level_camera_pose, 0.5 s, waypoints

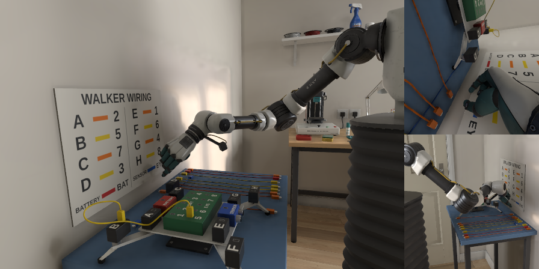R -127 249 768, -62 76 19, -28 0 -96, 9, tips 15 30 125, 15 64 126, 7 43 74, -10 40 66, -21 39 59. Base. Camera 324, -1 16 99, 100 4 0
R468562442438576519472500404009t500500500i500500500m500500500r500500500l500500500 B500500500

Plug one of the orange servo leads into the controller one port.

R470566442426567511485500401010t500499500i500501500m500501499r500500499l500500501
